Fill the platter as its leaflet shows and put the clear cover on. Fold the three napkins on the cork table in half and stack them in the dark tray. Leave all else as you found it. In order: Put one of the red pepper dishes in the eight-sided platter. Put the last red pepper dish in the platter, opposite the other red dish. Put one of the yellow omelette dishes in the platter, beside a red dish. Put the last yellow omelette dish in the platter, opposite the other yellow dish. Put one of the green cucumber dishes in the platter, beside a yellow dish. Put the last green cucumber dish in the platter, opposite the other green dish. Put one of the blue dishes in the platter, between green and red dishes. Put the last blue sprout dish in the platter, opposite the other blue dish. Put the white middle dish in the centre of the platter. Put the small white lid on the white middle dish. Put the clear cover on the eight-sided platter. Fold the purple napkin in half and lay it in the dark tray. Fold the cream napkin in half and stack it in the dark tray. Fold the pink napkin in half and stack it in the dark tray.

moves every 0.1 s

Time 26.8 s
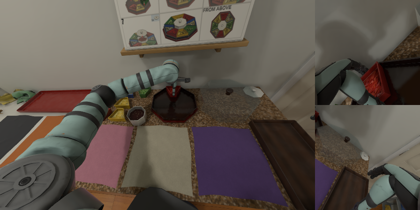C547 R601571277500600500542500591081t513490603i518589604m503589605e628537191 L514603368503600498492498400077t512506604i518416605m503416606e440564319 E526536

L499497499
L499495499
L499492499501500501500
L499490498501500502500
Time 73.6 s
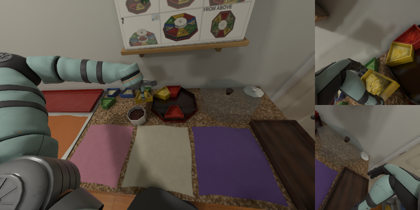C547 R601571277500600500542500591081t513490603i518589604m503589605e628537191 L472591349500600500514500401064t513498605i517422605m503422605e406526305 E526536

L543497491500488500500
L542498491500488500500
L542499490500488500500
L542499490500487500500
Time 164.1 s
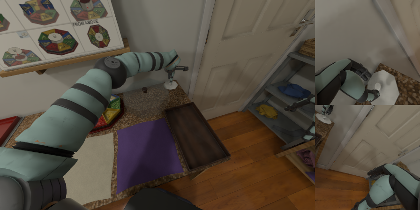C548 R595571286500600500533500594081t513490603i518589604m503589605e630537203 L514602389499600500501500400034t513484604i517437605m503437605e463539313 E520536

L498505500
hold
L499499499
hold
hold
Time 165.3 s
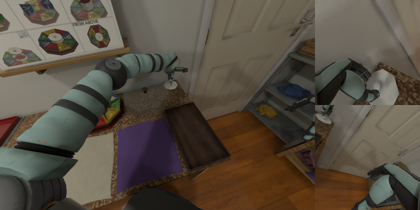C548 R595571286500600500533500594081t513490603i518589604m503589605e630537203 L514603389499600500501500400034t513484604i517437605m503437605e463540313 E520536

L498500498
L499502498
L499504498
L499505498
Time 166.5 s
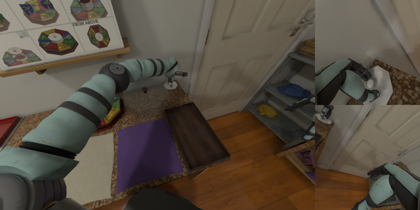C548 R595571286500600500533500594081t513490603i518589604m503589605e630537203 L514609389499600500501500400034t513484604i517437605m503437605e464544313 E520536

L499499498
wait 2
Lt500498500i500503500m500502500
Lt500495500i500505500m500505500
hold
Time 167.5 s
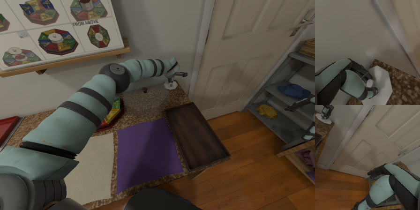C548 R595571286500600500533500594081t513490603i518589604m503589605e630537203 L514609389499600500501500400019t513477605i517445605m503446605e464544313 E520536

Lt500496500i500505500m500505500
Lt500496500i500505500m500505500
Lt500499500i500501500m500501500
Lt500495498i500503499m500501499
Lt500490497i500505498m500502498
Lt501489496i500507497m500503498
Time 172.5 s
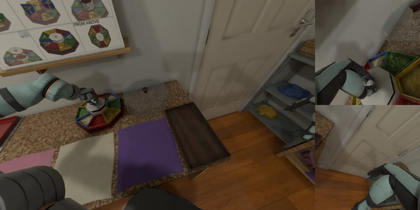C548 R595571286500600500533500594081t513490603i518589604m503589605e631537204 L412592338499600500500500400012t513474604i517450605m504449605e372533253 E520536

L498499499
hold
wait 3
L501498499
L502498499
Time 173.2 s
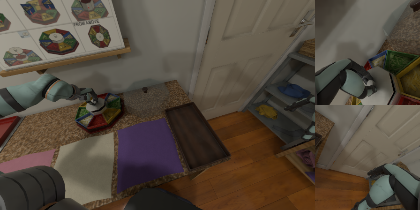C548 R595571286500600500533500594081t513490603i518589604m503589605e631537204 L411592338499600500500500400012t513474604i517450605m504449605e372533253 E520536

hold
hold
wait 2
L500499499501500499500
hold
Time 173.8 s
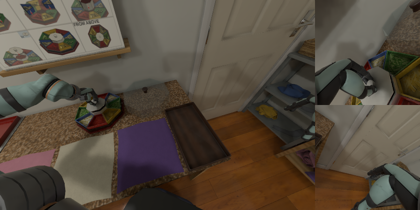C548 R595571286500600500533500594081t513490603i518589604m503589605e631537204 L412592338499600500500500400012t513474604i517450605m504449605e372533253 E520536

L501500499501501500500
L501501499501502500500
L500501499e501496502
L500501499501501499500e502493503
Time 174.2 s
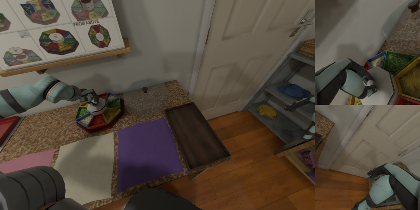C548 R595571286500600500533500594081t513490603i518589604m503589605e631537204 L412593338500600501499501400012t513474604i517450605m504449605e372532253 E520536

L500502499
L500501499
L500501499
L500501499
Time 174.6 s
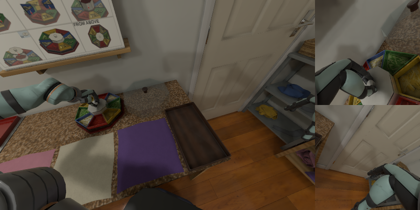C548 R595571286500600500533500594081t513490603i518589604m503589605e631537204 L412595338500600502498502400012t513474604i517450605m504449605e373531253 E520536

L500500499
L500500499
hold
L500499499
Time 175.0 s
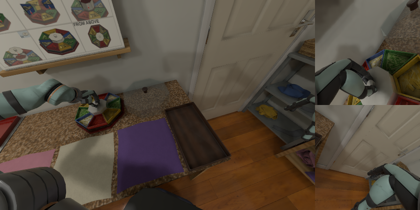C548 R595571286500600500533500594081t513490603i518589604m503589605e631537204 L412596338500600502498502400012t513474604i517450605m504449605e373531253 E520536

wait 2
L500499499t501495499i500504499m500502500
Lt500501500i500501500m500501500
Li500499500m500499500
Lt500502500i500498500m500498500
Lt500502500i500498500m500497500
Lt500503500i500497500m500497500
Lt500510500i500491500m500492500
L500499499t500517500i500486500m500487500
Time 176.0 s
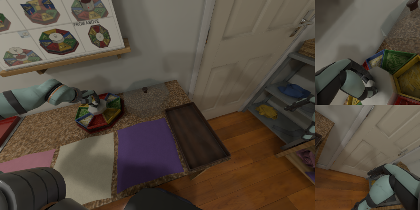C548 R595571286500600500533500594081t513490603i518589604m503589605e631537204 L412596338500600502498502400021t513477604i517445606m504444605e373531253 E520536

Lt500523499i500484500m500484500
Lt500521499
Lt500516498
Lt499506499
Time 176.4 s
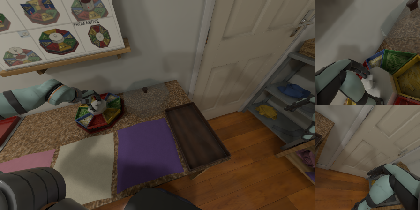C548 R595571286500600500533500594081t513490603i518589604m503589605e631537204 L412596338500600502498502400059t513501603i517429606m503429605e373531253 E520536

Lt500494501
Lt500490502
hold
Lt500498501
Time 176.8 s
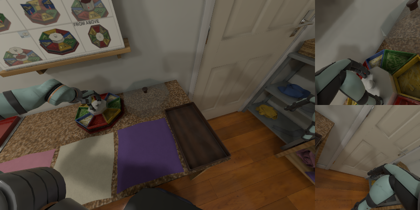C548 R595571286500600500533500594081t513490603i518589604m503589605e631537204 L412596338500600502498502400055t513496605i517429606m503428605e373531253 E520536

Lt500496500i500503499m500502499
L500498499t500492500i500506500m500503500
L500497499t500489500i500506500m500504500
L500494499t500500499i500497500m500498500
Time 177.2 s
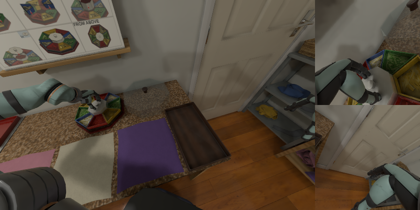C548 R595571286500600500533500594081t513490603i518589604m503589605e631537204 L412595338500600502498502400043t513488605i517434605m504431605e373531253 E520536

L500490499t500503500m500497500
L500486499t500505500
L500484499
L504483500
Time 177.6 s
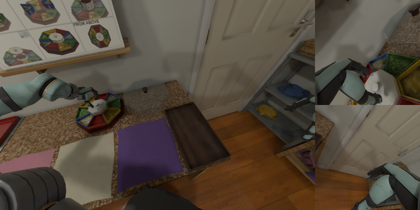C548 R595571286500600500533500594081t513490603i518589604m503589605e631537204 L412590338500600502498502400052t513493605i517429605m503428605e373531252 E520536

L510483501
L520486504500499500500
L531491508
L539494510
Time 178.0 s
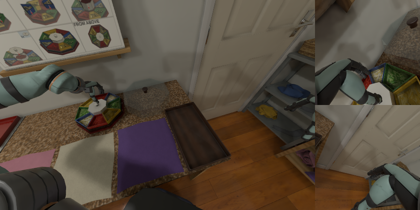C548 R595571286500600500533500594081t513490603i518589604m503589605e631537204 L423585341500600502499502400052t513493605i517429605m503428605e374529258 E520536

L541495510499500501500
L541495509499499500500
L540495509
L540496509
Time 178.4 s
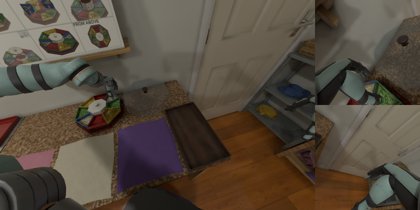C548 R595571286500600500533500594081t513490603i518589604m503589605e631537204 L441584346500600501500501400052t513493605i517429605m503428605e382524274 E520536

L540496510500500500500e528488536
L541496510500499500500e530487534
L541494510e532489532
L538496509e532491528
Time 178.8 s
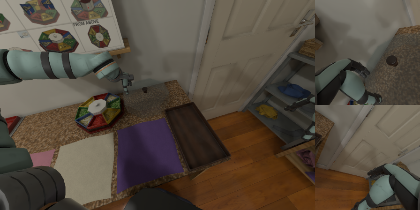C548 R595571286500600500533500594081t513490603i518589604m503589605e631537203 L459583351500600500501500400052t513493605i517429605m503428605e394519289 E520536

L534498509500500500500e531494525
L530501509
L525504509
L519505508
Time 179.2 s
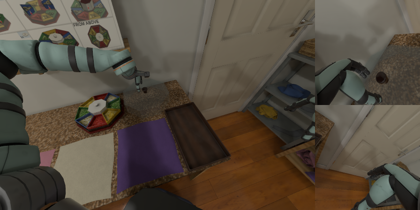C548 R595571286500600500533500594081t513490603i518589604m503589605e631537203 L471584355499600500501500400052t513493605i517429605m503428605e406517298 E520536

L515504507
L510502505
L506500502
L503500500
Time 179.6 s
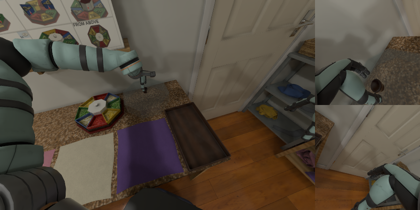C548 R595571286500600500533500594081t513490603i518589604m503589605e631537203 L476586357499600500501500400052t513493605i517429605m503428605e412518302 E520536

hold
hold
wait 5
L499500500
L499501500
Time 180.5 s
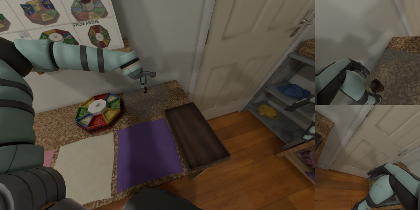C548 R595571286500600500533500594081t513490603i518589604m503589605e631537203 L476586357499600500501500400052t513493605i517429605m503428605e412518302 E520536

L499503499
L499505499
L499506499
L499508499
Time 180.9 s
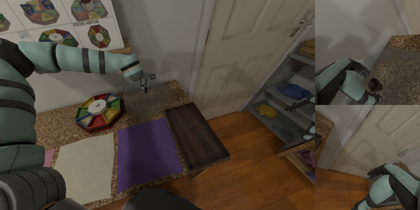C548 R595571286500600500533500594081t513490603i518589604m503589605e631537203 L476589357499600500501500400052t513493605i517429605m503428605e412519303 E520536

L499509499
L500508499
L500506499
L499504499
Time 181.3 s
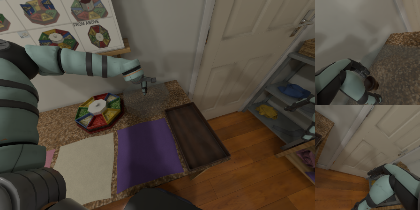C548 R595571286500600500533500594081t513490603i518589604m503589605e631537203 L476593357499600500501500400052t513493605i517429605m503428605e412521304 E520536

L499502499
L500501499
hold
hold
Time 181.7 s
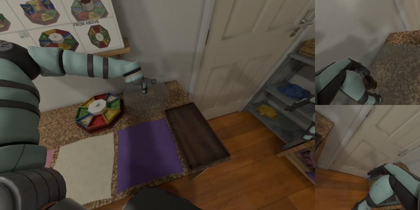C548 R595571286500600500533500594081t513490603i518589604m503589605e631537203 L476594357499600500501500400052t513493605i517429605m503428605e413522304 E520536

L499498499
hold
Lt500498500i500503500m500503500
Lt500495500i500505500m500505500
Li500505500m500505500
Lt500496500i500505500m500505500
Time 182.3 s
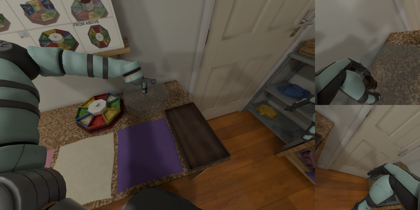C548 R595571286500600500533500594081t513490603i518589604m503589605e631537203 L476594357499600500501500400043t513489605i517434605m504433605e413522304 E520536

Lt500496500i500505500m500505500
Lt500496500i500505500m500505500
Lt500496500i500505500m500505500
Lt500495500i500505500m500505500
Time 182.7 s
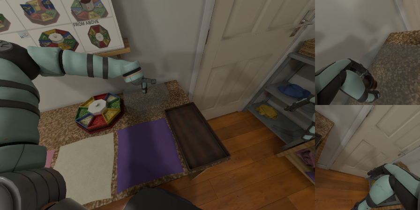C548 R595571286500600500533500594081t513490603i518589604m503589605e631537203 L476594357499600500501500400033t513485605i517440605m504439605e413522304 E520536

Lt500495500i500505500m500505500
Lt500495500i500505500m500505500
Lt500495500i500505500m500505500
Lt500495500i500505500m500505500
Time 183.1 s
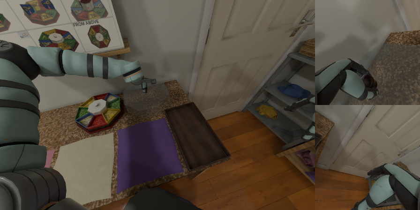C548 R595571286500600500533500594081t513490603i518589604m503589605e631537203 L476594357499600500501500400022t513479605i517444606m504445605e413522304 E520536

Lt500494500i500499500m500505500
Lt500499500i500499500m500505500
Lt500494498i500505498m500502499
Lt501486496i500512497m500504498
Lt501482494i500514496m500505497
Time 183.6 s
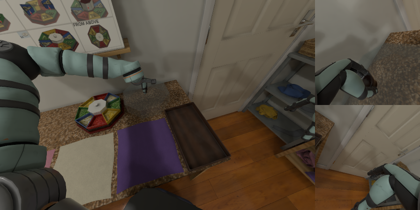C548 R595571286500600500533500594081t513490603i518589604m503589605e631537203 L476594357499600500501500400017t513476604i518446605m503448605e413522304 E520536

hold
Lm500505498
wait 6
L500496498
L500494498
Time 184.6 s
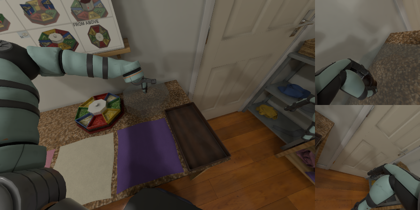C548 R595571286500600500533500594081t513490603i518589604m503589605e631537203 L476594357499600500501500400016t513475604i519446605m503448605e413522304 E520536

L500492499
L500490499
L500487499t501484495i498513496m501506498
L499484499t502482494i498515495m501507497
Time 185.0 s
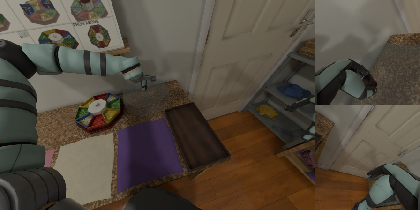C548 R595571286500600500533500594081t513490603i518589604m503589605e631537203 L476590357500600500501500400015t513475604i518446605m503447605e412520303 E520536

L499484498t503479492i498516494m501508496
L500484497t503478492i499517494
L501483496
L501482494
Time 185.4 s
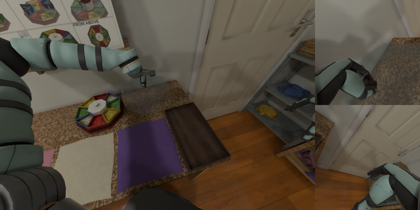C548 R595571286500600500533500594081t513490603i518589604m503589605e631537203 L476583356500600500501500400015t513475604i518446605m504448605e411518301 E520536

L502482491
L502481489
L503481488
L503482488
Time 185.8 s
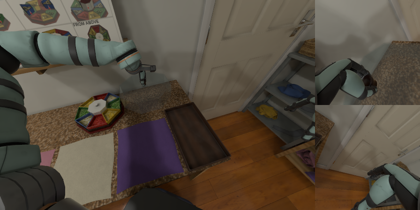C548 R595571286500600500533500594081t513490603i518589604m503589605e631537203 L477577352500600500501500400015t513475604i518446605m504448605e410514299 E520536

L502484490
L502488492
L501491494
L500494496
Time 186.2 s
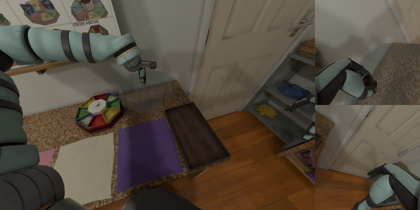C548 R595571286500600500533500594081t513490603i518589604m503589605e631537203 L478572349500600500501500400015t513475604i518446605m504448605e410512298 E520536

L500496497
hold
hold
hold
L497497498
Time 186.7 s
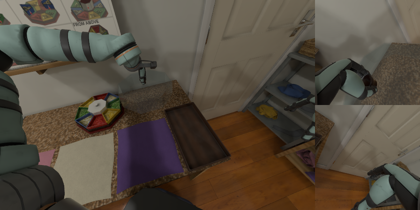C548 R595571286500600500533500594081t513490603i518589604m503589605e631537203 L478572349500600500501500400015t513475604i518446605m504448605e410512298 E520536

L493497497
L487497495501500501500
L482497493502500501500
L478497490503500501500
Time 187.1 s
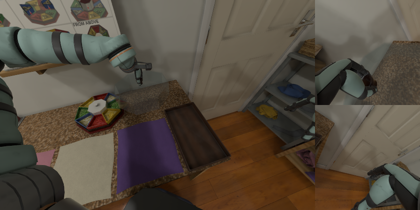C548 R595571286500600500533500594081t513490603i518589604m503589605e630537203 L474572347499600501501501400015t513475604i518446605m504448605e405513295 E520536

L475497489503500502500
L473498490
L471498490501501501500
L469498490501501501500
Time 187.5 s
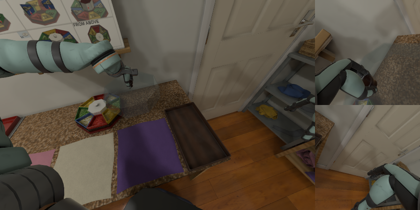C548 R595571286500600500533500594081t513490603i518589604m503589605e631537203 L461572343497600505500505400015t513475604i518446605m504448605e394516287 E520536

L468498490501500501500
L467497490
L467497490
L466498490t501479492i499517493
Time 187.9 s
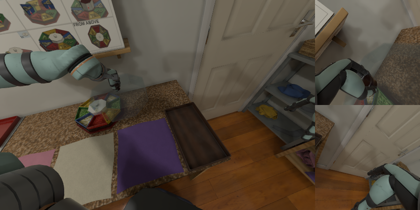C548 R595571286500600500533500594081t513490603i518589604m503589605e631537203 L447572339496600506500506400015t513475604i518446605m504448605e383521275 E520536

L466498490
L466498490
L466498491e485520472
L466498490e487520471
